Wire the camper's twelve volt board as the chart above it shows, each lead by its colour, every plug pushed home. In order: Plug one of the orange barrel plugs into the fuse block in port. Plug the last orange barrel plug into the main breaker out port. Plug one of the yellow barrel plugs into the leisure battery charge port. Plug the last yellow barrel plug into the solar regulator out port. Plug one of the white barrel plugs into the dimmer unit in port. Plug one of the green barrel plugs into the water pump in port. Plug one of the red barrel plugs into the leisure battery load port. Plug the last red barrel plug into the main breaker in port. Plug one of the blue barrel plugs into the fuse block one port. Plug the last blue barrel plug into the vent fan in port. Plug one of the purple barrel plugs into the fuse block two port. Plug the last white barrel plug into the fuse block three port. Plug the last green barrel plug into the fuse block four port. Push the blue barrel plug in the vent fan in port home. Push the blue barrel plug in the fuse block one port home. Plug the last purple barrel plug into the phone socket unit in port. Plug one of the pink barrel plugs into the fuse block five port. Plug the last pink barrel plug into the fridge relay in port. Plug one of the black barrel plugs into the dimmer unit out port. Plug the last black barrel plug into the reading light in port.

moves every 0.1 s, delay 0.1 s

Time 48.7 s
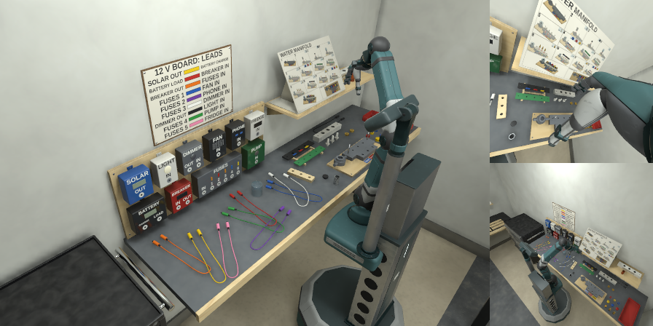C535 R616652614500600500481500598096t515488623i521606624m504606625e636669530

hold
R500499500
R500496500e500496500
R500492500e500492499
R500488500e500487499
R500484500e500484499
R500481500e500480500
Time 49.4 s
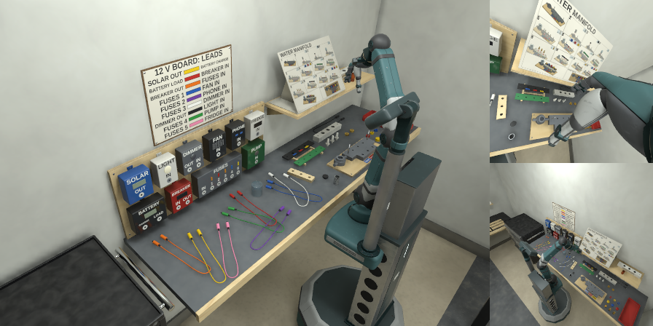C535 R616647614500600500481500598096t515488623i521606624m504606625e636664531

R500477500e500479502
R500474500e499478505
R500475501e499478504
R500477501e500478502
R500479500e500479499
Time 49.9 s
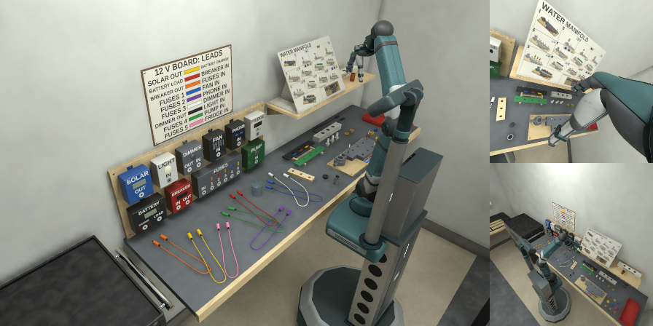C535 R616636614500600500481500598096t515488623i521606624m504606625e636653532

R500479499e500479499
R500479500e500479500
R500478500e500479501
R500479500e500479500
R500480500e500479498
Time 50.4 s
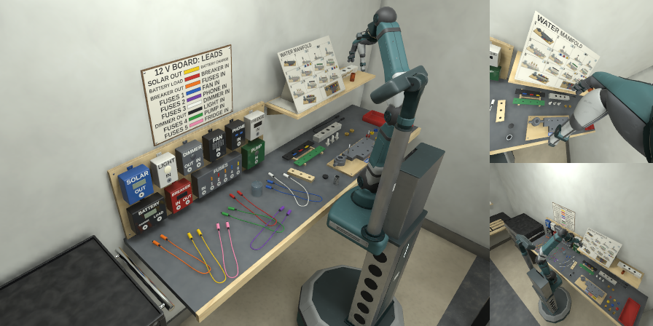C535 R616623614500600500481500598096t515488623i521606624m504606625e636641532

R500479500e500479499
R500479500e500479499
R500479500e500479500
R500479500e500479500
R500480500e500479500
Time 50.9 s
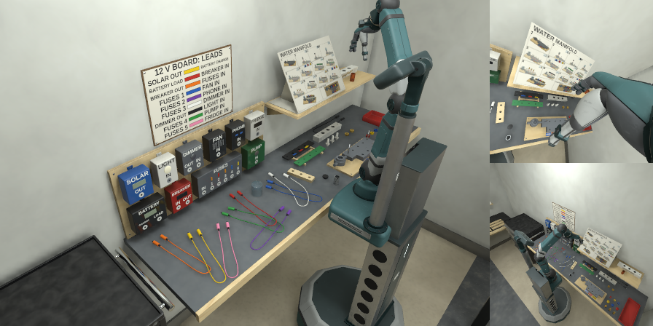C535 R616613613500600500481500598096t515488623i521606624m504606625e636630532

R500480501e500479499
R500479500e500478500
R500477500e500479501
R500478500e500479500
R500479500e500479500
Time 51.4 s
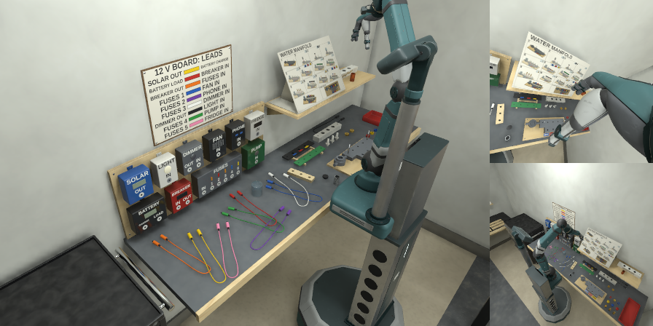C535 R616601614500600500481500598096t515488623i521606624m504606625e636619532

R500479500e500479500
R500479500e500479500
R500479500e500479499
R500480500e500479499
R500479500e500479499
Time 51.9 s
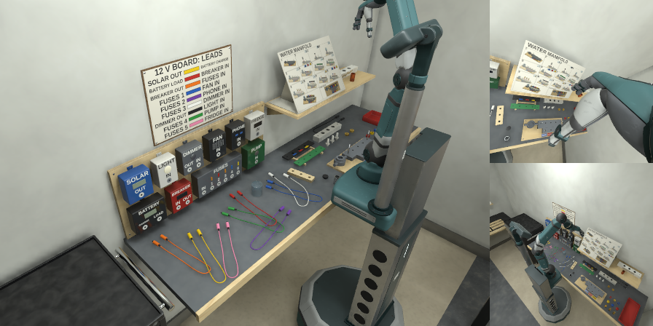C535 R616591614500600500481500598096t515488623i521606624m504606625e636608532

R500478500e500479500
R500478500e500479500
R500479500e500479500
R500479500e500479499
R500482500e500479497
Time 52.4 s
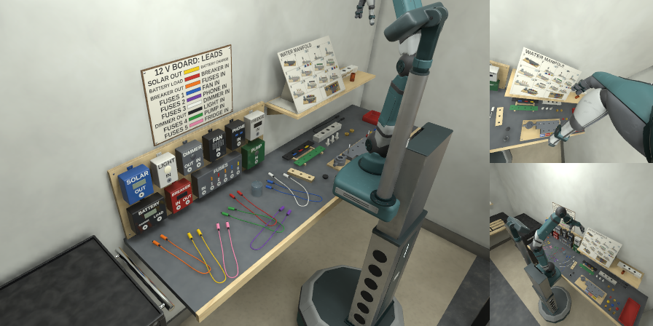C535 R616579613500600500481500598096t515488623i521606624m504606625e636596532

R500485500e501480494
R500489500e501485495
R500493501e500491498
hold
R500498500
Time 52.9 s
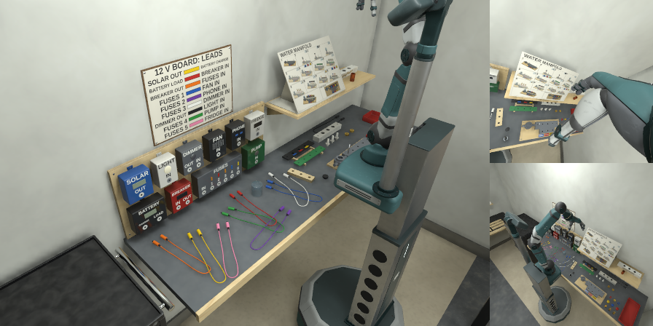C535 R616573614500600500481500598096t515488623i521606624m504606625e636590530

hold
hold
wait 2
Ri499500500m500493500
Ri497500500m500467494
Ri495500500m501445473
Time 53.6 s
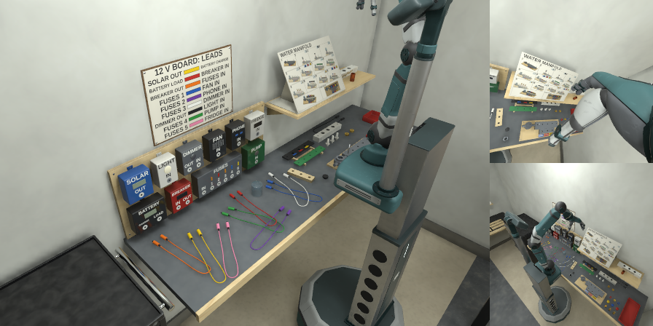C535 R616573614500600500481500598096t515488623i521606624m504601625e636590530

Ri495500500m502450457
Rm502474462
Rm501492479
Rm500497492
Rm500499494
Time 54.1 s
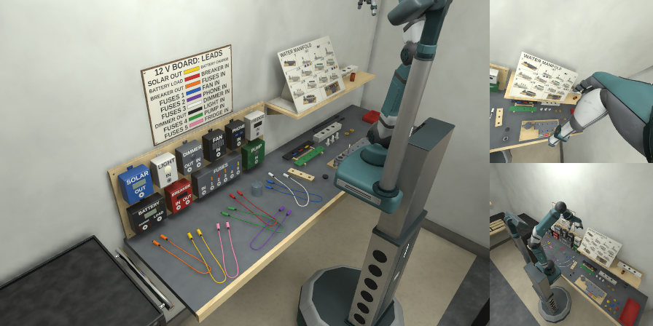C535 R616573614500600500481500598071t515488623i515605624m506543578e636590530

hold
Rm500501498
hold
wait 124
B500500503
B500500508
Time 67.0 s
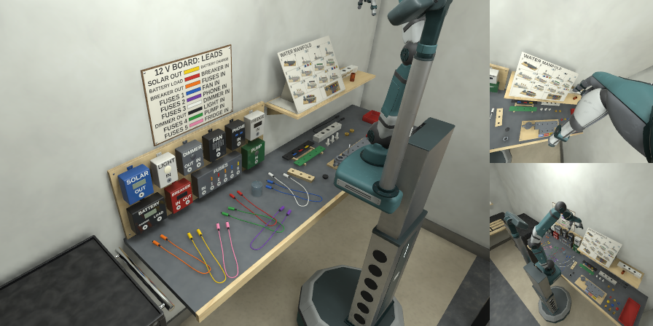C535 R615573613500600500481500598072t515488623i515605624m506544575e636590530

B500500516
B500500524
B500500532
B500500538
B500500544
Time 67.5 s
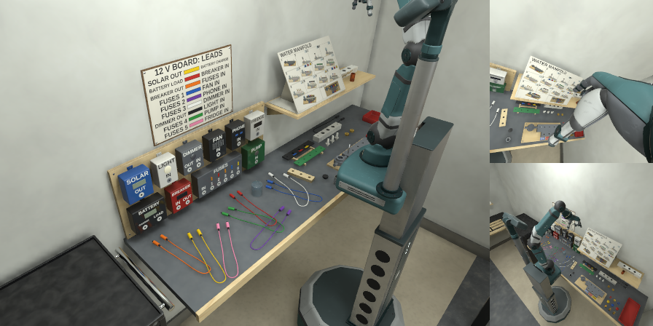C535 R607573610500600500470500595072t515488623i515605624m506544575e637590530

B500500551
B500500557
B500500562
B500500567
R499500500 B500500571
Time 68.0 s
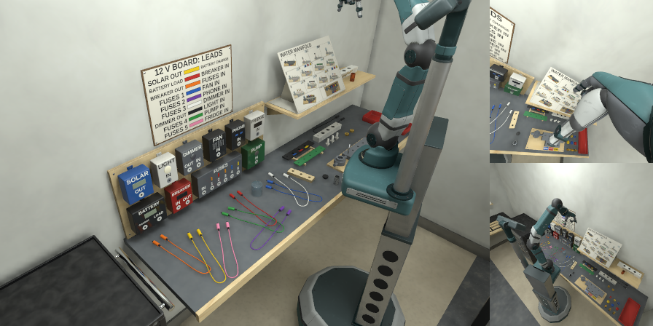C535 R592573600500600500450500586072t515488623i515605624m506544575e638590528

B500500576
B500500579
B500500582
B500500583
B500500586
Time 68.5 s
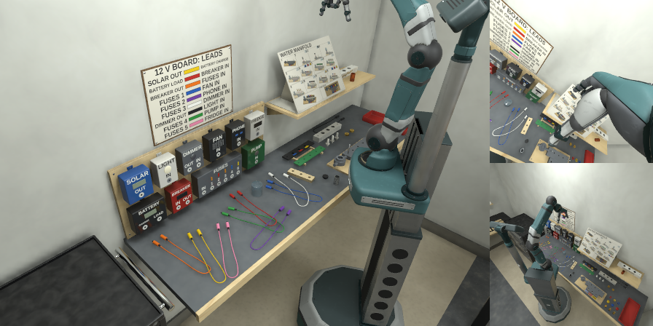C535 R576573584500600500429500570072t515488623i515605624m506544575e641590527

B500500586
B500500586
B500500586
B500500586
B500500584
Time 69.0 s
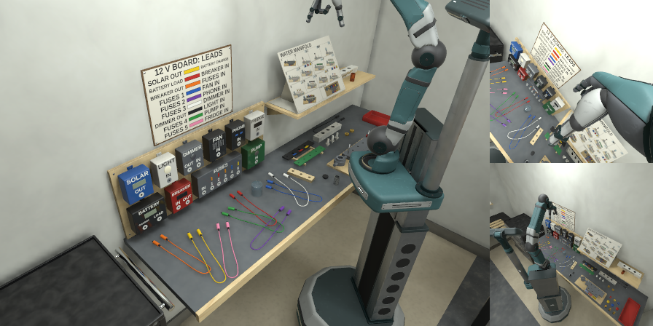C535 R565573561500600500410500544072t515488623i515605624m506544575e644590527

B500500581
B500500578
B500500574
B500500570
B500500566
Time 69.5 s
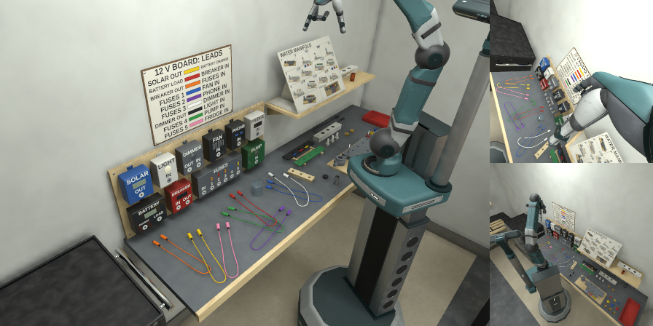C535 R561573536500600500401500515072t515488623i515605624m506544575e646590527

B500500560
R500500500 B500500554
B500500548
B500500542
R500500500 B500500536
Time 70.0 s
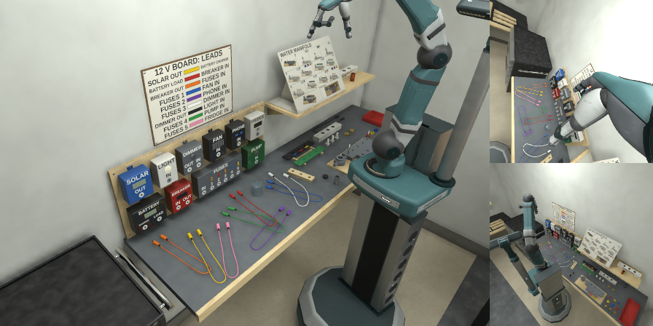C535 R563573521500600500400500496072t515488623i515605624m506544575e648590528

B500500529
B500500521
B500500513
R500500501 B500500506
B506500501
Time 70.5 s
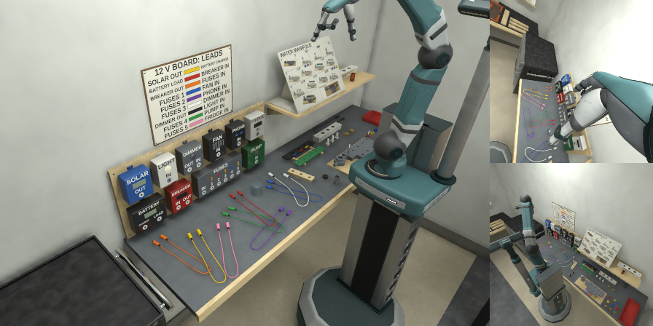C535 R564573516500600500400500491072t515488623i515605624m506544575e649590528

B518500500
B532500500
B545500500
B555500499
B560500499
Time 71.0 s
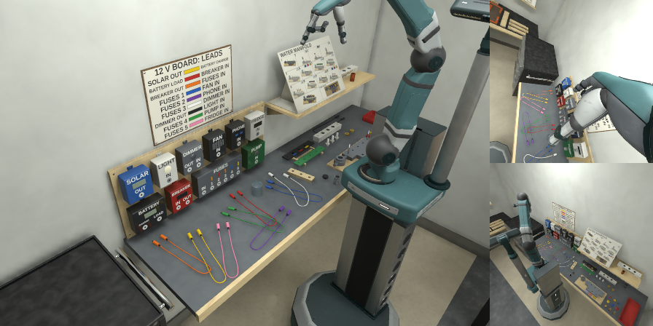C535 R550573505500600500400500491072t515488623i515605624m506544575e635590517

B561500500
B558500500
B551500500
B541500500
B527500500
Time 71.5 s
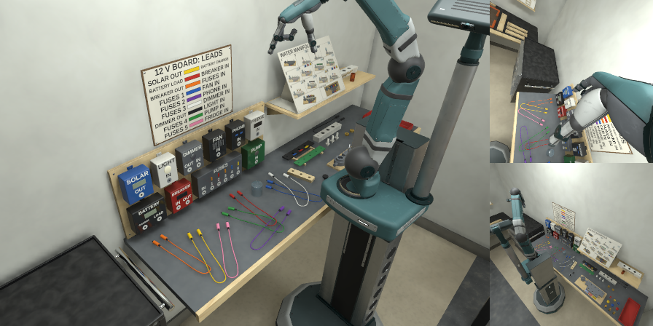C535 R527573486500600500400500491072t515488623i515605624m506544575e613590499

B512500500
hold
hold
hold
hold
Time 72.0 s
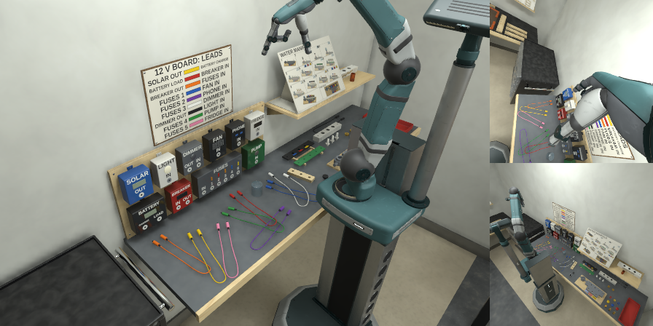C535 R526573485500600500400500491072t515488623i515605624m506544575e610590497

hold
hold
hold
hold
hold
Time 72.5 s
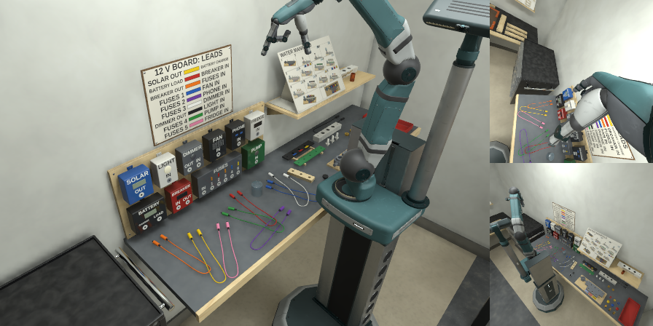C535 R526573485500600500400500491072t515488623i515605624m506544575e610590497

hold
hold
hold
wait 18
R499501500t500501501i500498501
R495504500t500512501i500483499
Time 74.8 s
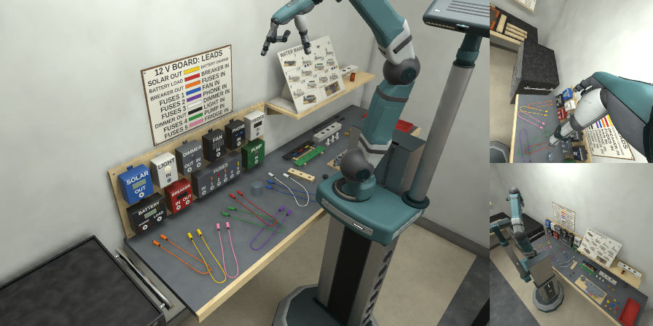C535 R526573485500600500400500491071t515488623i515605624m506544575e610590497

R488508499501498500500
R477515498502497501500t500512501i500487495
R467524497503496502500t500507499i501487483
R459534497504494502500t500504497i501489485
R455542497505493503500t500507493i501491490
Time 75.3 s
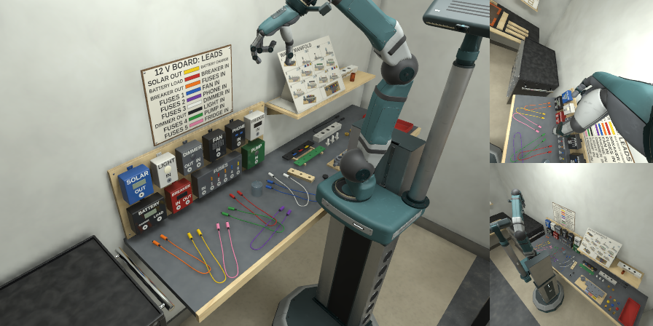C535 R512583484498600504401499485042t515504624i516577610m506544575e608589497

R454548496505493503500t500511485i501491498
R456552496505493503500t500510485i501489500
R460555497505493503500t501510489i501495500
R464557497506492504500t501509495i500496500
R463556497506492504500t501510498i500498500
